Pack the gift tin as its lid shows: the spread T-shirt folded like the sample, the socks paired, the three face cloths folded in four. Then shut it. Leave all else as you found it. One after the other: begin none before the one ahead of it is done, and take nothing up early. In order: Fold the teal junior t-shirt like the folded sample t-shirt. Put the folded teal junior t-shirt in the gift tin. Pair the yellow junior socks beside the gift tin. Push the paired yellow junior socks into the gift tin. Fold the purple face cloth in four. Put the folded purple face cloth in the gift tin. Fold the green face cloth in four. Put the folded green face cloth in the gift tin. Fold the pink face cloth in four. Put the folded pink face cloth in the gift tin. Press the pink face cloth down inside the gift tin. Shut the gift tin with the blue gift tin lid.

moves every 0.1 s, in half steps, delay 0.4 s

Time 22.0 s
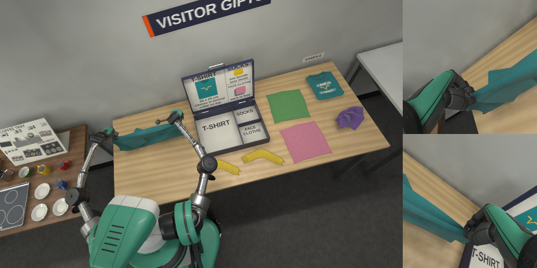C560 R403813450500600500478500598001t515536625i521552626m504551626r487547622l472549609e459786360 L301813427500600500522500402000t516463626i522448626m504448625r487452622l472451609e285777321

R507522470 L506522471e478502476
R507524470 L506524471
R507524470 L507522470
R507524470500500500500 L507524470
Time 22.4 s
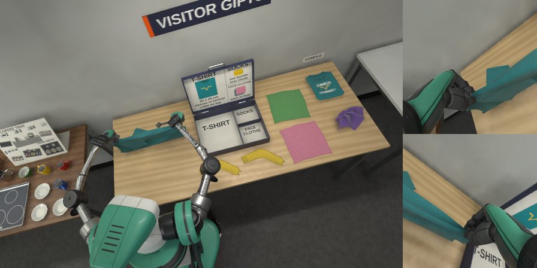C560 R404816445500600500478500598001t515536625i521552626m504551626r487547622l472549609e464789358 L302816422500600500522500402000t516463626i522448626m504448625r487452622l472451609e281779318

R507524470 L506526471
R506526471503500500500 L506526471
R506526471504500501500 L504524470
R506524471504500501500 L506526471
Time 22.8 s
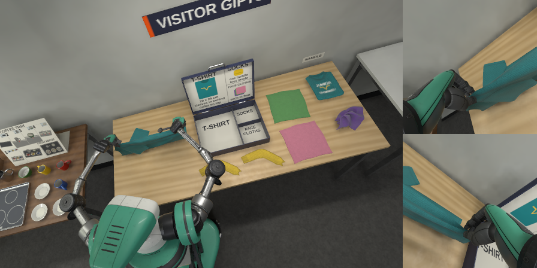C560 R406821439500600501478499598001t515536625i521552626m504551626r487547622l472549609e471792355 L303821416500600500522500402000t516463626i522448626m504448625r487452622l472451609e277780313

R509524471504500501500 L506526471
R509526471e528504482 L506526471
R506528471504500501500 L507526472
R506526471504500501500 L505526473
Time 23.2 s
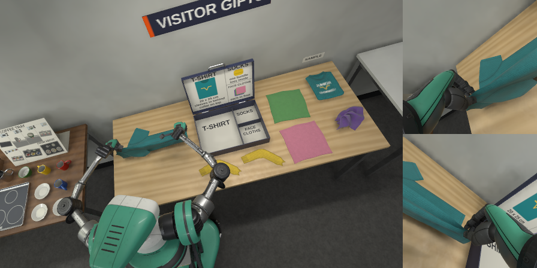C560 R407827433499600503478496598001t515536625i521552626m504551626r487547622l472549609e477796351 L305827410500600500522500402000t516463626i522448626m504448625r487452622l472451609e274782309

R506526471504500501500 L506526471
R507526472504500501500 L506528471500500500500
R506528471507500501500 L507526472
R506528471509500502500 L506526471503500500500
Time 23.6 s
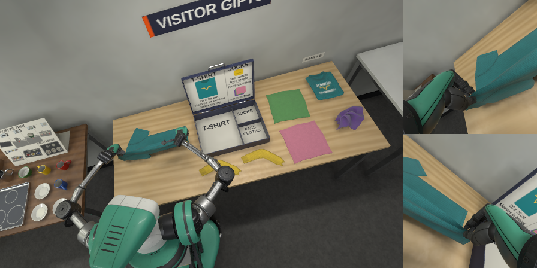C560 R408833427499600507478493597001t515536625i521552626m504551626r487547622l472549609e482797347 L306833404500600500522500402000t516463626i522448626m504448625r487452622l472451609e271784304

R507528470509500502500 L506526471504500501500
R507528470512500502500 L506526471504500501500
R507526470512500502500 L506528471504500501500
R509526471512500502500 L506528471504500501500
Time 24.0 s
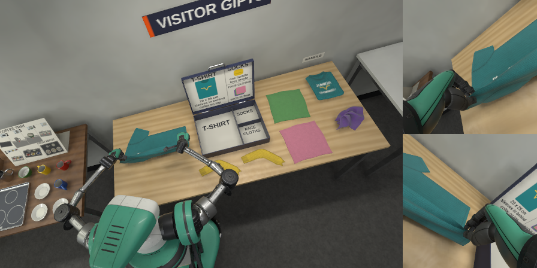C560 R410839421497599512479488597001t515536625i521552626m504552626r487547622l472549609e488799342 L307838398500600501522501402000t516463626i522448626m504448625r487452622l472451609e269785300

R507526472512500502500 L506526471504500501500
R506528471512500502500 L506526471504500501500
R507526470512500502500 L507526470504500501500
R508526468513500503500 L507526470506500502500
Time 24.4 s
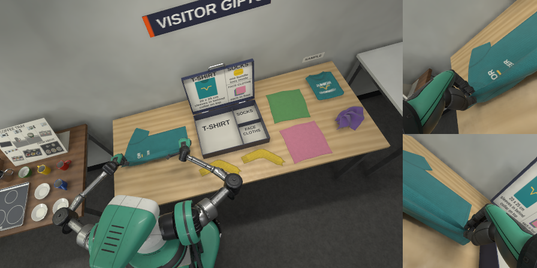C560 R411844415496598520479480596001t515537625i521553626m504552626r487547622l472549609e493801336 L309844392499600505522505403000t516463626i522448626m504448625r487452622l472451609e267787295

R508524468513500503500 L507524470509500502500
R507524467513500503500 L508522468509500502500
R507520467514500502500 L508520468507500501500
R507516470512500502500 L506516471
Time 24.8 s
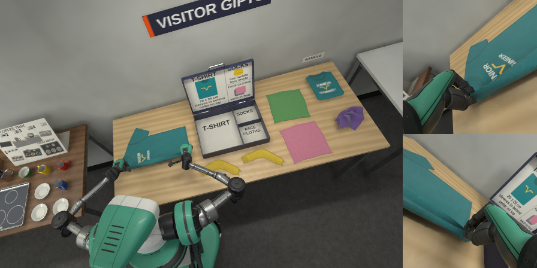C560 R413850409494596529479471593000t515537625i521553626m504552626r487547622l472549609e497802331 L310850386498600509522509403000t516463626i522448626m504448625r487452622l472451609e265789291

R505510475509500502500 L505514475
R504506480507498501500 L504508480
R503506484504498501500 L502506486
L501502493
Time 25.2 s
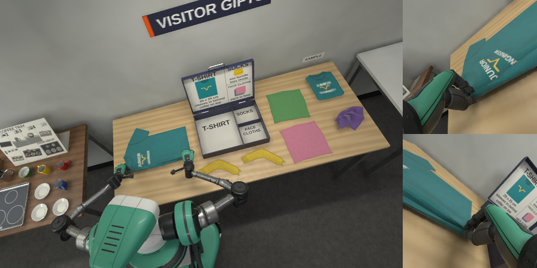C560 R414854402492592538480462590000t515537625i521553626m504552626r487547622l472549609e500803325 L312854380497599514522514403000t516463626i522448626m504448625r487452622l472451609e264791286

R500500497
hold
hold
R500500500
